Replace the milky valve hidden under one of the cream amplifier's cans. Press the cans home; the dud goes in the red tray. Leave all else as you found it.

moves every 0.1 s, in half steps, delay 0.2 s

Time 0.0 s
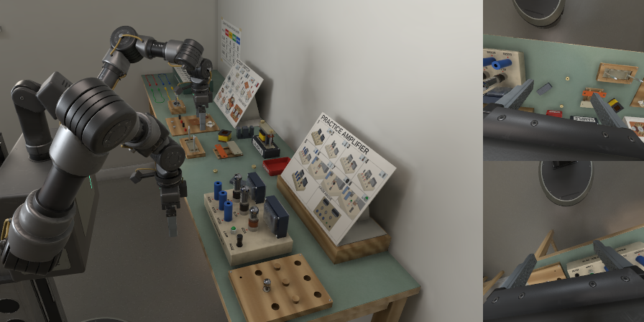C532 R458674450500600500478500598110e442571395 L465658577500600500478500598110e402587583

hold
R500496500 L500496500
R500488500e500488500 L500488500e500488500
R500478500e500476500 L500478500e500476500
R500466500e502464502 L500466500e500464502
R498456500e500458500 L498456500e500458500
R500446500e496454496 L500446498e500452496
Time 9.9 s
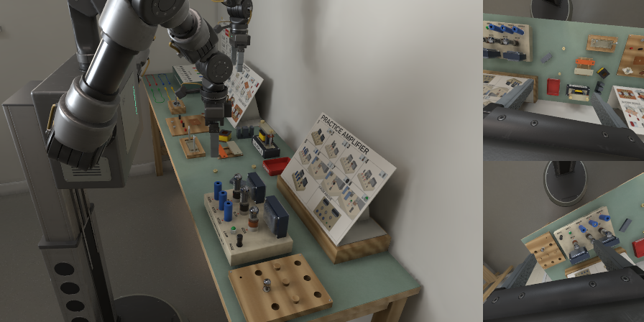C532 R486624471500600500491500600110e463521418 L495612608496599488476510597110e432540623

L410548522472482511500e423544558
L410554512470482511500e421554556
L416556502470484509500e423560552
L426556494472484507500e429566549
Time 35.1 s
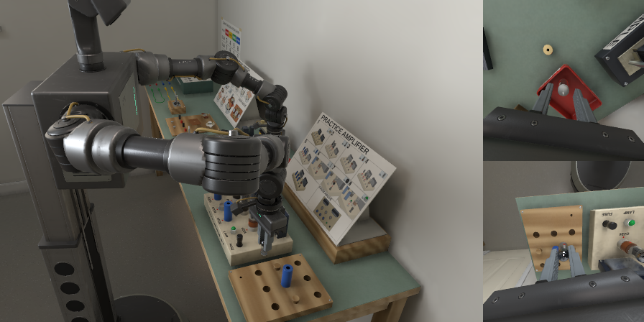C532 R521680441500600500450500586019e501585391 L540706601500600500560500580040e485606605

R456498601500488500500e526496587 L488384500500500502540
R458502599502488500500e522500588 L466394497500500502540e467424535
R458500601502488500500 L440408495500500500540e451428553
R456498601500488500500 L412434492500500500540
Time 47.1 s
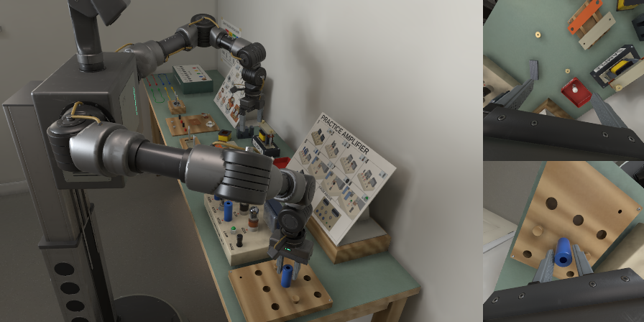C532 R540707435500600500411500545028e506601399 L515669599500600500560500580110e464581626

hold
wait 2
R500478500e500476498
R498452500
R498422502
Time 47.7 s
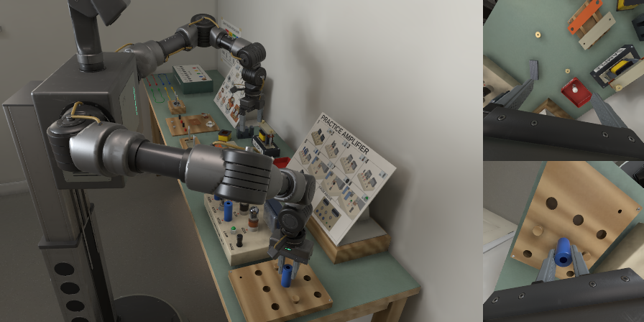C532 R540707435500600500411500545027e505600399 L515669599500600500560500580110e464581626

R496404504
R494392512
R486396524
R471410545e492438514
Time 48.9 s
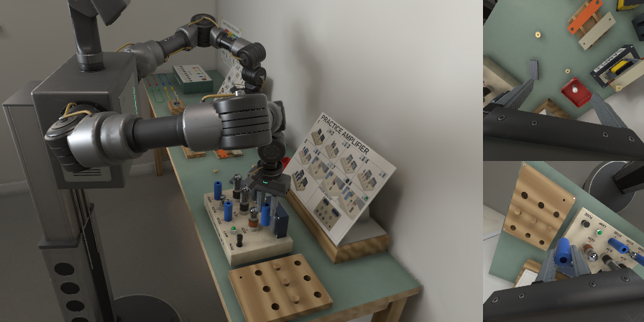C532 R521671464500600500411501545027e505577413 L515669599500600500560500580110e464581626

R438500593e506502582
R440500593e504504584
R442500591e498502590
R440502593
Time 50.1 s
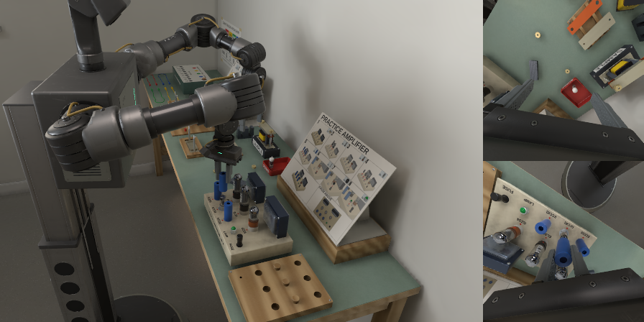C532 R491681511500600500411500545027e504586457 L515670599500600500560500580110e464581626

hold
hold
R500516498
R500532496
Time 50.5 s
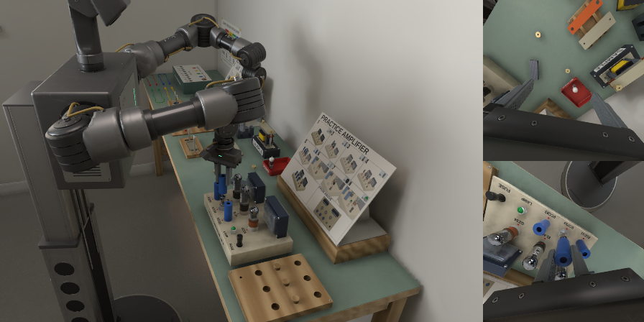C532 R491681510500600500411500545027e504586457 L515669599500600500560500580110e464581626

R498546498e502530508
R498550500e502528508
R498546500e502528506
R500534500e502528504
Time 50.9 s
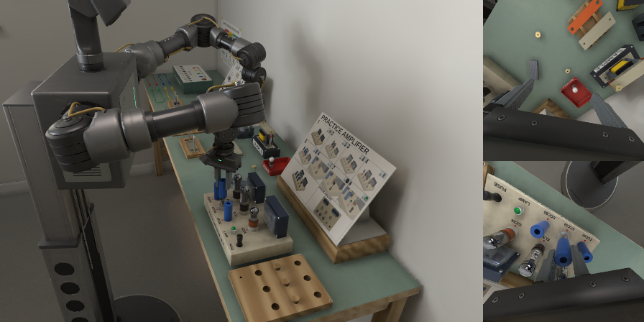C532 R491688510500600500411500545027e504591458 L515669599500600500560500580110e464581626

R500524500e502518502
R500516498e500516502
R500508498e500510500
Re500502500
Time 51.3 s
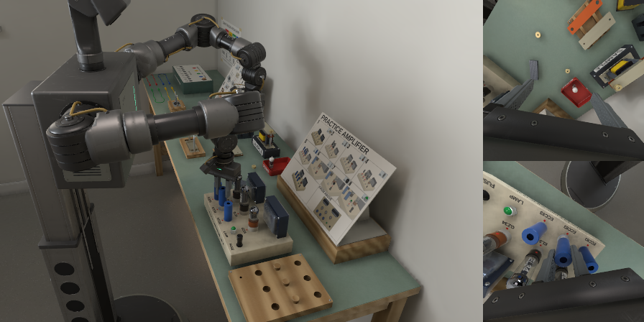C532 R491695510500600500411500545027e504596459 L515669599500600500560500580110e464581626

hold
hold
hold
R500508500
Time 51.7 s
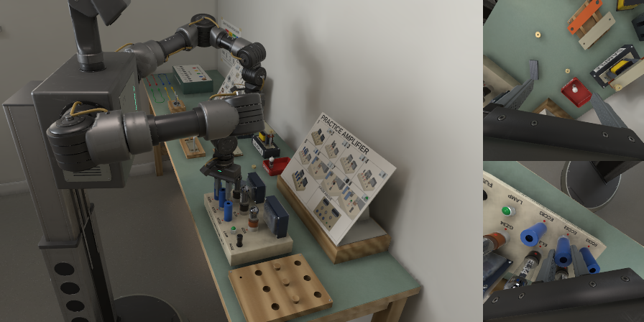C532 R491695510500600500411500545027e504596459 L515669599500600500560500580110e464581626

R500514500
R500518500
R500516498
R500516498
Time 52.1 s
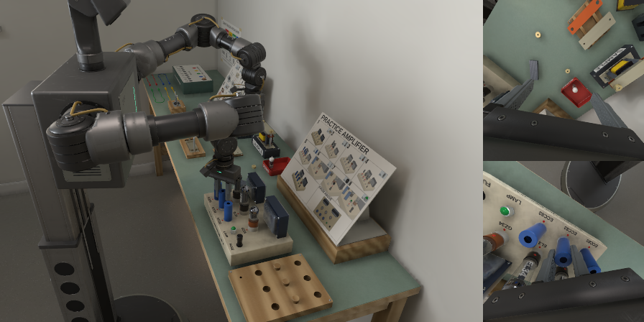C532 R491697510500600500411500545027e504598459 L515669599500600500560500580110e464581626

R498520498
R500526498
R500532498
R500532498
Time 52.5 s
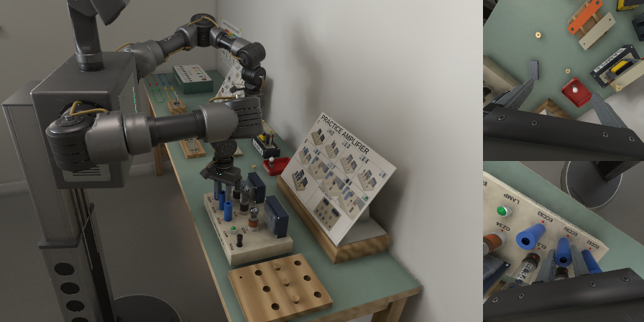C532 R491698510501600500411501545027e504599460 L515669599500600500560500580110e464581626

hold
hold
R498522498
R498514498
R498504498
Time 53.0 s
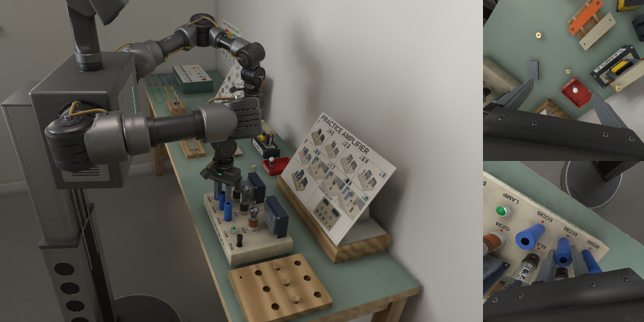C532 R491699510500600500411500545027e504599459 L514669599500600500560500580110e465581626

R498498498
R498496498
hold
hold
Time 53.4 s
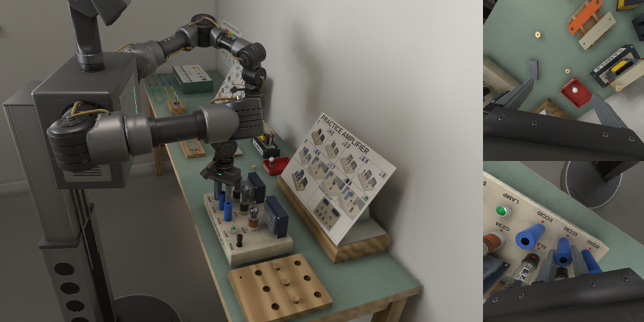C532 R491699510500600500411500545027e505599459 L515670599500600500560500580110e464581626

hold
R498500498500500500500
hold
hold
hold
R500500500
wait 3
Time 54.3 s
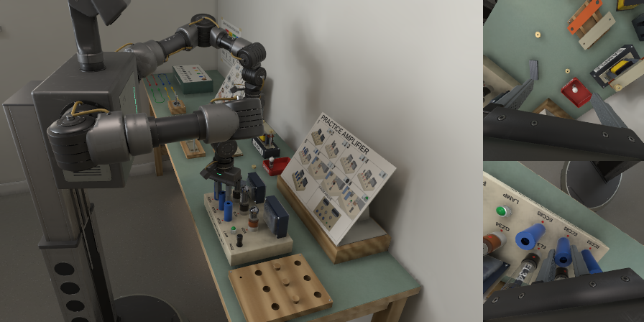C532 R491699510500600500411500545027e504599459 L515669599500600500560500580110e464581626

R500500498500500500518
hold
hold
hold
hold
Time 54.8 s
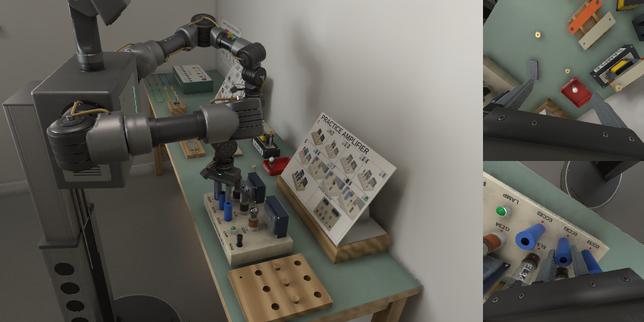C532 R491699510500600500411500546042e505599459 L515669599500600500560500580110e464581626

hold
hold
R498482500
R498458500
R498428496
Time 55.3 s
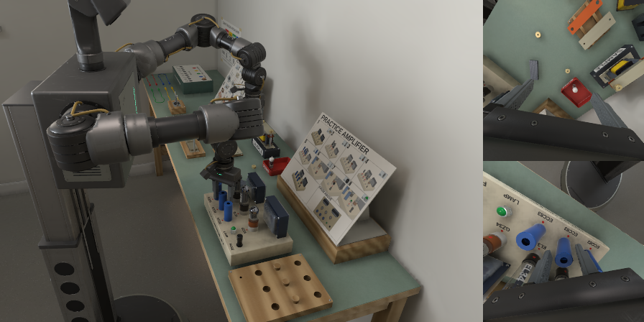C532 R491698510500600500411500545045e505598459 L515669599500600500560500580110e464581626

R498406492500500500540
R495400472500498500540e499420464
R489410444500500500540e501424442
R482434418498500502540
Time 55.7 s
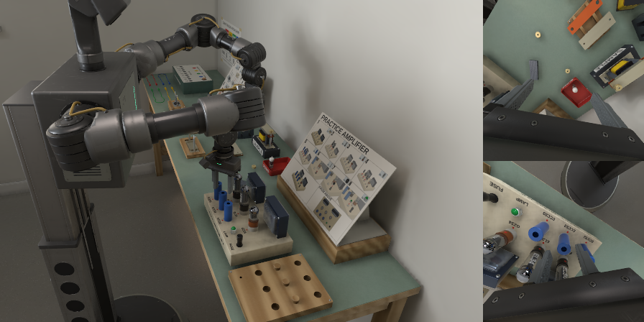C532 R490683509500600500411500545058e505585454 L515669599500600500560500580110e464581626

R480456402498500502530
R480474406
R486486426
R491494456
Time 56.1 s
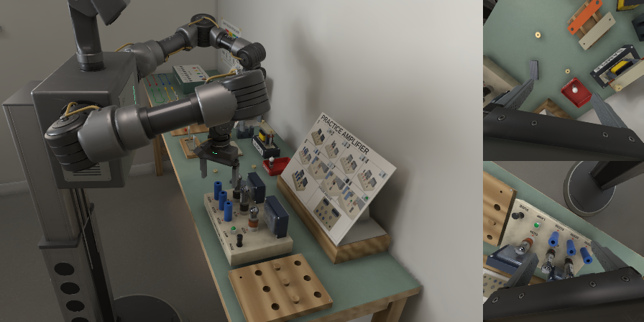C532 R487670492500600500411500545110e506576438 L515669599500600500560500580110e464581626

hold
R498500498
R498500502500500500500
hold
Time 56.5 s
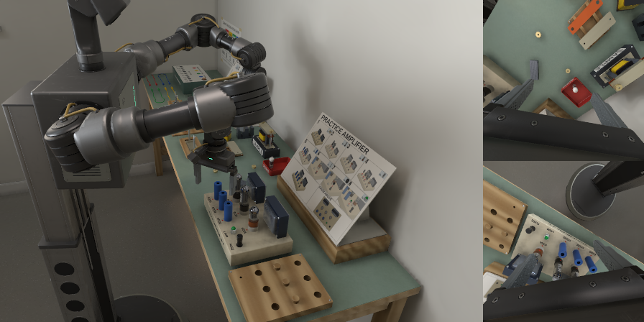C532 R486669484500600500411500545110e506576433 L515669599500600500560500580110e464581626

R500500498
hold
hold
hold
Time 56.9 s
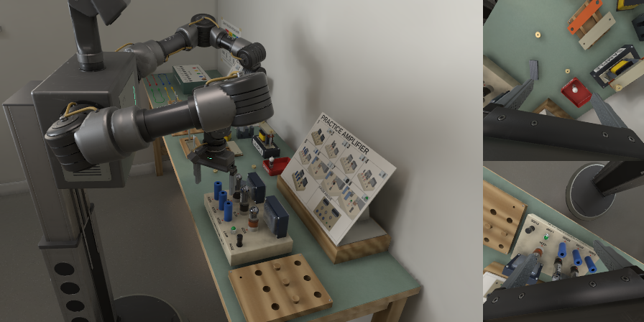C532 R485669484500600500411500545110e506576433 L515669599500600500560500580110e464581626

hold
hold
hold
hold
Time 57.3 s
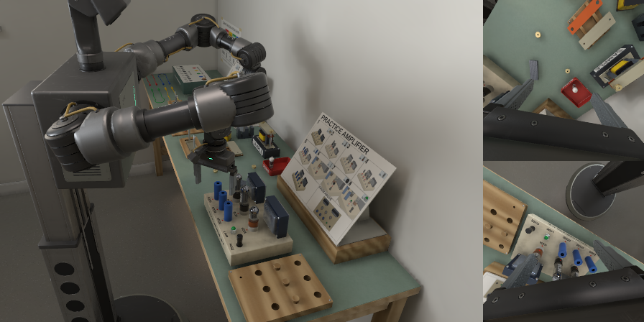C532 R485669484500600500411500545110e506576433 L515669599500600500560500580110e464581626

hold
hold
hold
hold
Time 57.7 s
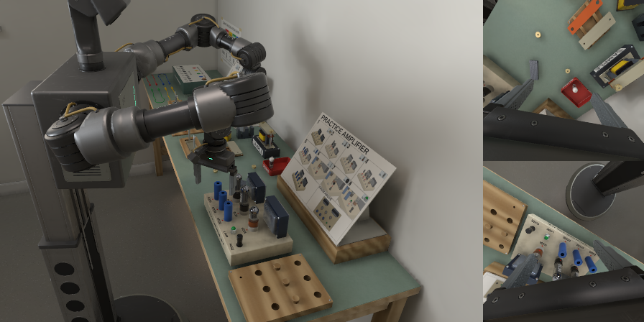C532 R485669484500600500411500545110e506576433 L515669599500600500560500580110e464581626

hold
hold
hold
hold
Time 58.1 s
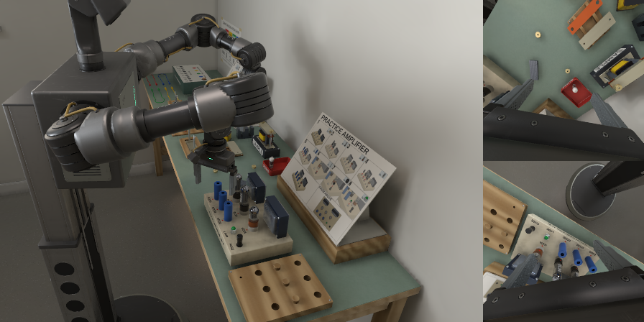C532 R485669484500600500411500545110e506576433 L515669599500600500560500580110e464581626

done
